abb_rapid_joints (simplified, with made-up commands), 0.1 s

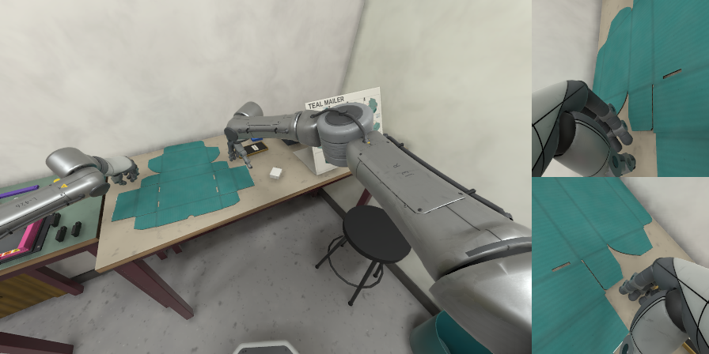R joints 91 14 -94 54 94 -49 21, 779 79 917, -17 -13 -98, 77 61 -21, 104, tips 9 -10 133, 25 112 135, 6 113 135, -11 113 131. L joints 31 72 -41 99 47 -44 0, 695 510 910, 26 39 -88, -83 55 0, 10, tips 16 -37 134, 25 -63 135, 7 -63 135, -11 -64 131. Torso joints 726. Base. Camera 139 -1 1430, 73 -3 -69, -5 -100 0
T_ROB_R: MoveAbsJ [90.8,14.2,-94.0,53.7,93.6,-49.2,21.0], v10, fine, tool0;
T_ROB_R: g_MoveTo 103.7;
T_ROB_R: Set_thumb [8.8,-10.0,133.1];
T_ROB_R: Set_index [24.9,112.3,134.9];
T_ROB_R: Set_middle [6.5,112.7,135.3];
T_ROB_R: Set_ring [-11.4,113.2,131.3];
T_ROB_L: MoveAbsJ [31.3,72.4,-41.4,99.2,46.5,-43.7,0.4], v10, fine, tool0;
T_ROB_L: g_MoveTo 9.9;
T_ROB_L: Set_thumb [16.3,-37.3,134.3];
T_ROB_L: Set_index [24.5,-63.4,135.1];
T_ROB_L: Set_middle [6.8,-63.3,135.4];
T_ROB_L: Set_ring [-11.3,-64.2,131.3];
Set_torso [726.2];
Set_base [0.0,0.0,0.0];

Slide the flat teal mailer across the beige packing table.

T_ROB_R: MoveAbsJ [89.1,12.7,-93.9,51.3,93.0,-48.5,20.0], v100, fine, tool0;
T_ROB_R: Set_thumb [8.8,-9.9,133.1];
T_ROB_R: Set_index [24.9,112.2,134.9];
T_ROB_R: Set_middle [6.5,112.7,135.4];
T_ROB_R: Set_ring [-11.4,113.0,131.4];
T_ROB_L: MoveAbsJ [30.5,70.7,-41.8,97.5,45.0,-42.4,0.2], v80, fine, tool0;
T_ROB_L: g_MoveTo 9.6;
T_ROB_L: Set_thumb [16.8,-37.2,134.3];
T_ROB_L: Set_ring [-11.3,-63.9,131.3];
